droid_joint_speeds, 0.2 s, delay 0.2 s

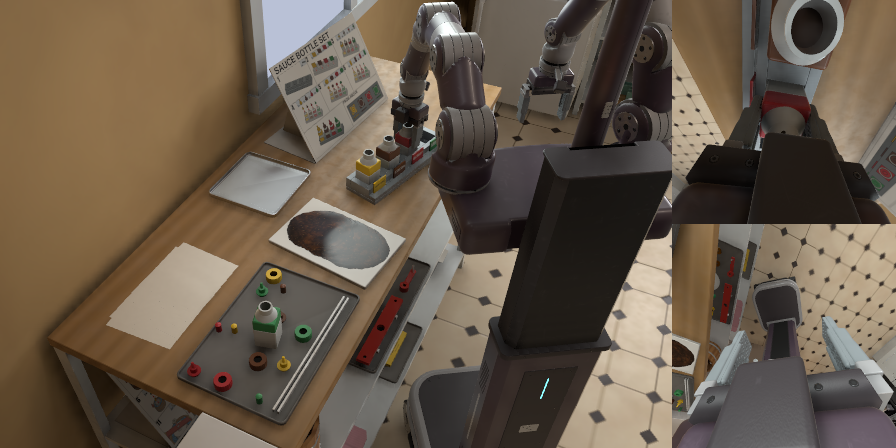R joints -18 11 13 127 0 29 18, 334 -101 262, 0 0 -100, 0 -100 0, 94. L joints 0 52 28 67 -1 32 132, 524 188 77, 1 1 -100, 75 66 1, 53. Torso joints 878. Base. Camera -969 576 1165, 73 -9 -68, -12 -99 0

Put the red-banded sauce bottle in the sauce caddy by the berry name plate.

[0.00, 0.00, 0.00, 0.00, 0.00, 0.00, 0.00, 0.00, 0.00, 0.01, -0.01, -0.01, 0.02, 0.02, -0.02, 0.27, 0.000, 0.000, 0.000, 0.00]
